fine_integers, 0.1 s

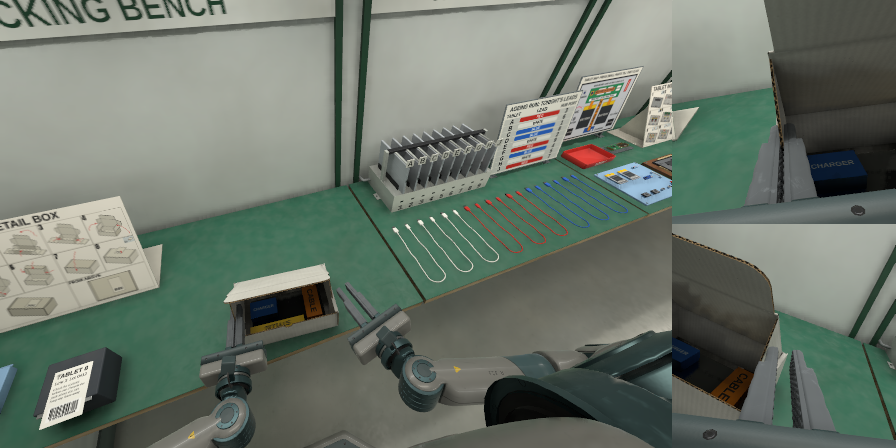R 454 -170 168, 96 18 -22, 21 -97 15, 14. L 525 101 109, 98 -8 -19, -8 -100 1, 2. Base. Camera 129 -28 773, 65 -24 -72, -34 -94 0
45371,-16968,16761,-24042,-4070,-19481,1416,52530,10072,10931,23837,-782,19558,218,0,0,0

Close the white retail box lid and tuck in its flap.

47712,-19415,20377,-22907,-9009,-17572,5416,52479,10009,10907,23786,-812,19520,39,-8,12,1
